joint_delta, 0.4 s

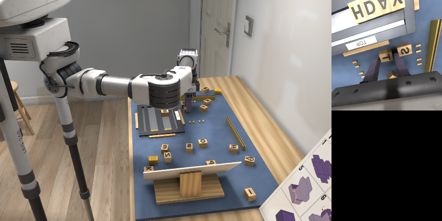R joints 18 92 -94 108 -89 86 -103, 625 284 40, 0 0 -100, -24 97 0, 37. Torso joints 657. Base. Camera 744 -839 677, -16 85 -50, 98 18 -3

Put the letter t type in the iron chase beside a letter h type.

R500498497500497498500487 B500500500
